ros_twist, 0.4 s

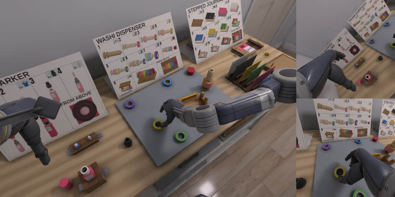R 494 94 909, 18 47 -87, 93 -36 0, 38, tips 15 10 124, 15 83 126, 6 44 74, -10 41 66, -22 39 60. L 393 424 1169, 0 0 -100, -100 0 0, 96, tips 15 12 123, 21 -106 124, 4 -106 125, -13 -107 122, -28 -104 102. Base. Camera 148 257 1507, 60 -18 -78, -33 -94 -3

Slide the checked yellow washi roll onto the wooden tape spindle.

right_twist: {linear: {x: -0.009, y: 0.026, z: -0.053}, angular: {x: 0.00, y: 0.00, z: 0.00}}
right_gripper: {position: 0.037}
right_thumb: {thumb_x: 0.000, thumb_y: 0.000, thumb_z: 0.000}
right_index: {index_x: 0.000, index_y: 0.000, index_z: 0.000}
right_middle: {middle_x: 0.000, middle_y: 0.000, middle_z: 0.000}
right_ring: {ring_x: 0.000, ring_y: 0.000, ring_z: 0.000}
right_little: {little_x: 0.000, little_y: 0.000, little_z: 0.000}
left_twist: {linear: {x: 0.000, y: -0.001, z: 0.000}, angular: {x: 0.00, y: 0.00, z: 0.00}}
left_gripper: {position: 0.096}
left_thumb: {thumb_x: 0.000, thumb_y: 0.000, thumb_z: 0.000}
left_index: {index_x: 0.000, index_y: 0.000, index_z: 0.000}
left_middle: {middle_x: 0.000, middle_y: 0.000, middle_z: 0.000}
left_ring: {ring_x: 0.000, ring_y: 0.000, ring_z: 0.000}
left_little: {little_x: 0.000, little_y: 0.000, little_z: 0.000}
cmd_vel: {linear: {x: 0.000, y: 0.000}, angular: {z: 0.000}}
